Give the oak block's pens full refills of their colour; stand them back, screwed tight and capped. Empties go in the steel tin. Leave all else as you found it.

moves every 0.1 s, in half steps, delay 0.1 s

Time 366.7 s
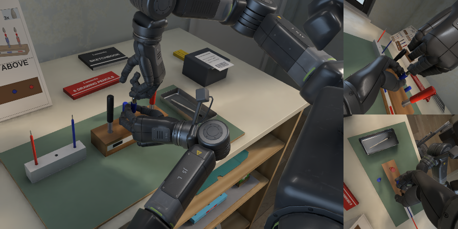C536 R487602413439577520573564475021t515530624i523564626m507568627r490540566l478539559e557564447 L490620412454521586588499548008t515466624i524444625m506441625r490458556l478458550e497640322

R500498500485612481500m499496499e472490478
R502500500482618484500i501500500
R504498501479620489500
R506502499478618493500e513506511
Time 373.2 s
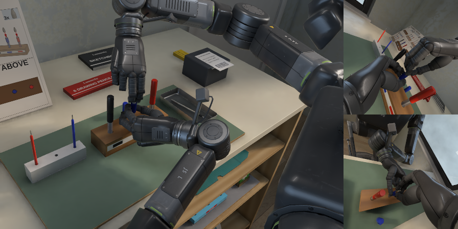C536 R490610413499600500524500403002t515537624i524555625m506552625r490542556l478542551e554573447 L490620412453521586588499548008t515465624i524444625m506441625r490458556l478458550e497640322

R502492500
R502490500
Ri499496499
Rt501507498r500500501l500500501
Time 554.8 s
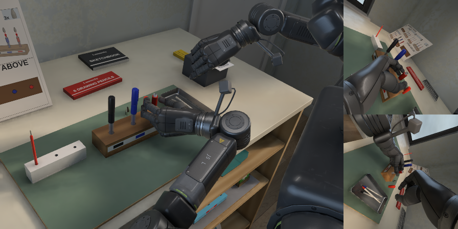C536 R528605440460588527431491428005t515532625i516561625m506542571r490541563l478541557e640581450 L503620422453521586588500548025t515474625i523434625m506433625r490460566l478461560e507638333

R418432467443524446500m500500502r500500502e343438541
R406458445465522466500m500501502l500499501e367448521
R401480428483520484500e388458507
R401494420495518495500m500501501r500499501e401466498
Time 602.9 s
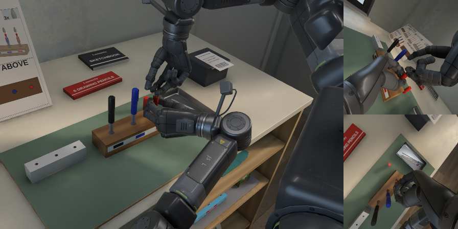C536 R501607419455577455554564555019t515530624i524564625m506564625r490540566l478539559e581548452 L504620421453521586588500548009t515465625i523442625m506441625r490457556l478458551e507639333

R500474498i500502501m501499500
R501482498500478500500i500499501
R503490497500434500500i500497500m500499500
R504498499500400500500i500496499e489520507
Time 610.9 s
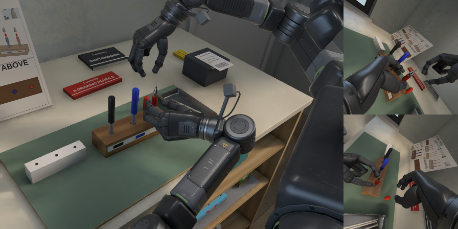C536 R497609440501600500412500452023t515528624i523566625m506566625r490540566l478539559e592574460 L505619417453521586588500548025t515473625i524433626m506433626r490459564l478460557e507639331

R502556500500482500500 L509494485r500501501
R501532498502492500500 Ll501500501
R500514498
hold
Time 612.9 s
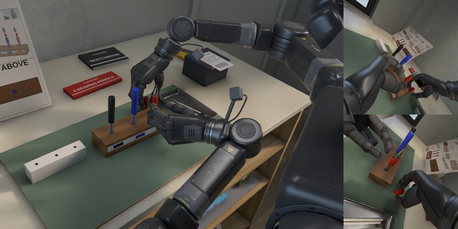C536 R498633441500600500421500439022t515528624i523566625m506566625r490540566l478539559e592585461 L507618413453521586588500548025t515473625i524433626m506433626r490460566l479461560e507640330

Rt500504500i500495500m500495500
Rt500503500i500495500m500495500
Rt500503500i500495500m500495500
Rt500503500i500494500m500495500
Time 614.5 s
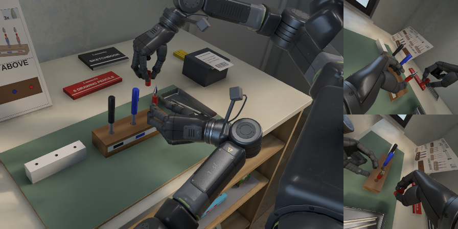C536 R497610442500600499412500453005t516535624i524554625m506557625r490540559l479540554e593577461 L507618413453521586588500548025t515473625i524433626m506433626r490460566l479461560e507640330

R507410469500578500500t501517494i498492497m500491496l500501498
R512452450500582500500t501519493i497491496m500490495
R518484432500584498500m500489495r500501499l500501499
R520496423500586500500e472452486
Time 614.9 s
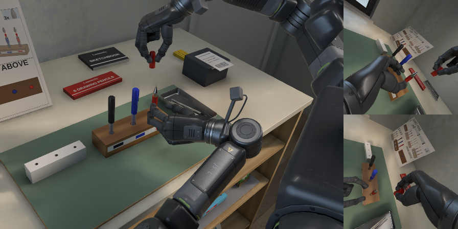C536 R499595435500600500400500507005t516536624i524554625m506557625r490541557l478541552e595566459 L507618413453521586588500548025t515473625i524433626m506433626r490460566l479461560e507640330

R519504427500580500500t501520492r500501499
R512520448500556500500
R505538472498530500500
R503548489498512500500m499488494r499501499
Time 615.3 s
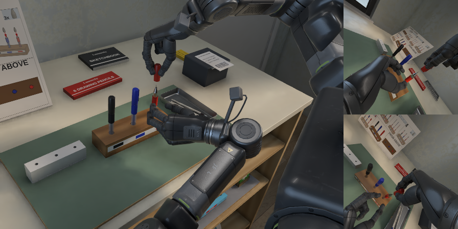C536 R502598422500600500414500551005t516536624i523555625m507557625r490542556l478542551e588558457 L507618413453521586588500548025t515473625i524433626m506433626r490460566l479461560e507641331

R503546495t500515495i498492497m499490495
R501536496t500512496i499494498m499491496
R501526496r500501500
R501520498
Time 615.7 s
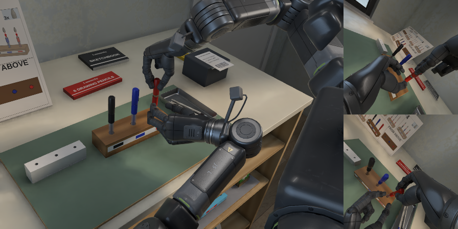C536 R503607422500600499416500554005t516535624i524555625m506557625r489543556l478542551e586562458 L507618413453521586588500548025t515473625i524433626m506433626r490460566l479461560e507641331

R501516498t500514495
R501514498t500516494i498492497m499490495
Rt500518493
Rt501520492i498491496m500489494
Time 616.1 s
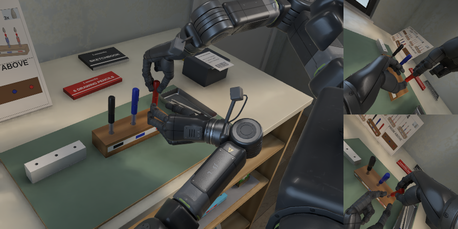C536 R503608422499600500416499554005t516536623i524554625m506557625r490543556l478542551e586563458 L507618413453521586588500548025t515473625i524433626m506433626r490460566l479461560e507641331

Rt501519493
R500498498500500500500
hold
hold
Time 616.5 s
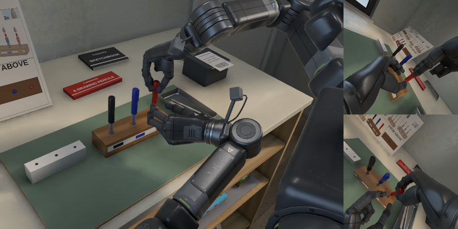C536 R502608422499600500416499554005t516536623i525554625m507558625r490543556l478542551e586563458 L507618413453521586588500548025t515473625i524433626m506433626r490460566l479461560e507641331

hold
hold
R501498498
hold
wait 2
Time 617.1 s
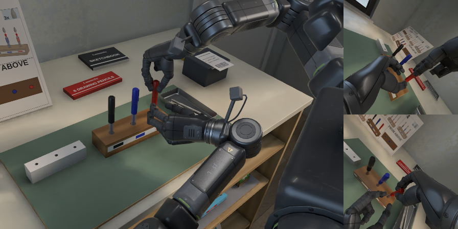C536 R502608422499600500416499554005t516536623i525554625m507558625r490543556l478542551e586563458 L507618413453521586588500548025t515473625i524433626m506433626r490460566l479461560e507641331

R501506496t500517493i497493497m499489495 L500492484
R503512495500500498500t500508498i499497499m499495498 L500486469t500506500i500494500m500494500
Rt500499500i501500500m500501500 L499482457t500510500i500490500m500490500
Ri501501500 L500478451e502518477
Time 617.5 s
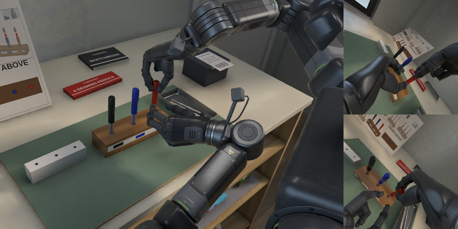C536 R503608422499600500416499554005t516535624i524554625m507558625r490543556l478542551e586563458 L507617410453521586588500548031t515476625i524430626m506430626r490460566l479461560e506641330

Rt500499500i500502500m501502500 L499476449e514528474
R500500500t500498500i500503500m500502500 L499476449e518530473
R501480498t500497500i500504500m500504500 L501478456500500502500e515522480
R501458498t500489500i500514500m500511500r500498503l501498503 L502482467e513514484
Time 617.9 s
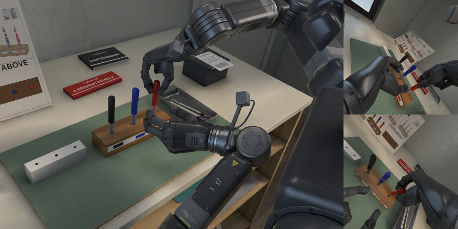C536 R503609422500600499416500554011t516533624i525557625m507560625r490543556l478542551e586564458 L507612400453521586588500548045t515483625i524423626m506423626r490460566l479461560e508646324

R505438497t500485500i500518500m500515500r500499503l500499503 L501490479
R514428499t499487500i499516500m499513500r500498507l501498505
R535430499r500500504l500499503
R556434500r500499503
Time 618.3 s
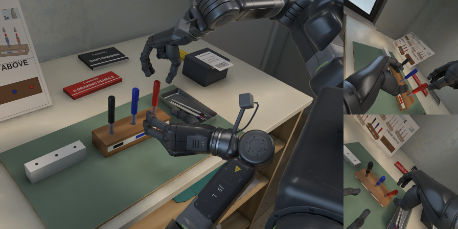C536 R505597422500600500416500554041t515518624i525575625m507575625r490541561l478540555e588559457 L507611396453521586588501548045t515483625i524423626m506423626r490460566l479461560e509648322

R570436501i499501501r500500502l500500502
R572440500r500500502
R560454499r500500502
R541468498r500500502l501500502e534492496
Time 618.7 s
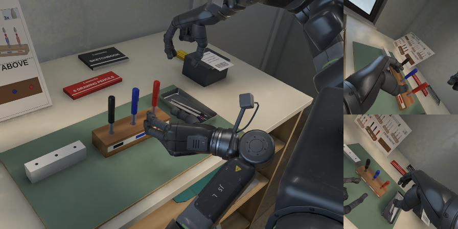C536 R518585423499600500416499554045t515517624i524577626m506577625r490541564l478540558e598557457 L507611396453521586588501548045t515483625i524423626m506423626r490460566l479461560e509648322

R520482499
R508492498r500499501
hold
hold
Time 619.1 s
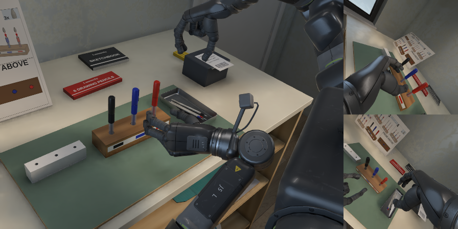C536 R522582423500600500416500554045t515517624i524577626m506577625r490540566l479539559e603556457 L507611396453521586588501548045t515483625i524423626m506423626r490460566l479461560e509648322

hold
hold
hold
hold
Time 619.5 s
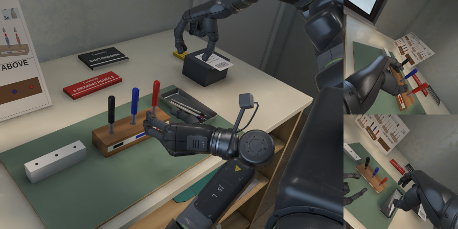C536 R522582423500600500416500554045t515517624i524577626m506577625r490540566l479540559e603556457 L507611396453521586588501548045t515483625i524423626m506423626r490460566l479461560e509648322

hold
hold
hold
hold
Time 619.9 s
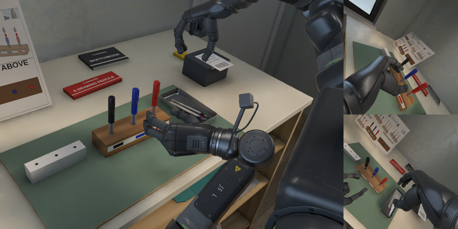C536 R522583423500600500416500554045t515517624i524577626m506577625r490540566l479540559e603556457 L507611396453521586588501548045t515483625i524423626m506423626r490460566l479461560e509648322

done
